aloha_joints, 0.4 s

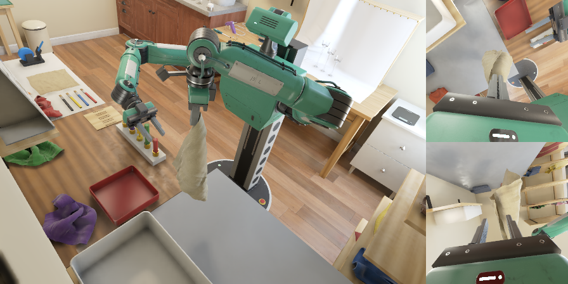R joints 93 38 -89 91 -28 41 -64, 640 5 1110, 1 95 -30, -100 1 1, 42. L joints 128 26 -100 71 120 -106 7, 624 164 1274, 1 -1 -100, -63 -77 1, 2. Torso joints 584. Base. Camera 1036 570 1727, -58 -46 -67, -71 69 14
[2.232, 0.459, -1.753, 1.247, 2.099, -1.852, 0.127, 0.02, 1.615, 0.660, -1.556, 1.593, -0.495, 0.708, -1.118, 0.38, 0.584, 0.000, 0.000, 0.000]

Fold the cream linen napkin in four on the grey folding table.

[2.239, 0.454, -1.758, 1.237, 2.106, -1.854, 0.120, 0.00, 1.692, 0.557, -1.679, 1.627, -0.565, 0.489, -0.984, 0.36, 0.580, 0.000, 0.000, 0.000]
